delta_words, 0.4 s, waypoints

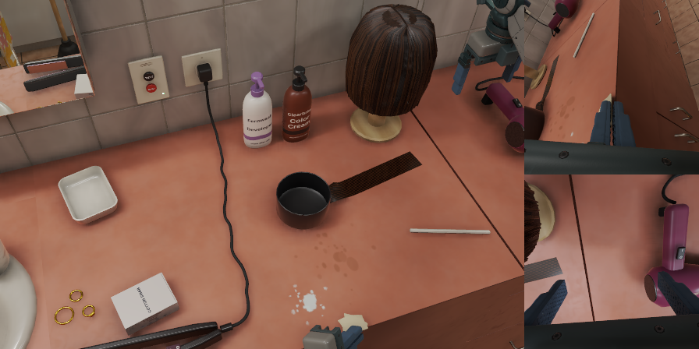R 456 777 871, 0 100 0, 95 0 32, 110. L 159 927 385, 58 44 69, 22 73 -65, 3. Camera 947, 0 78 63, 100 0 0

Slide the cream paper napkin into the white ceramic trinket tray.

R left 1 L left 5 up 36 away 9 tipnear 9 tipright 3 close 1
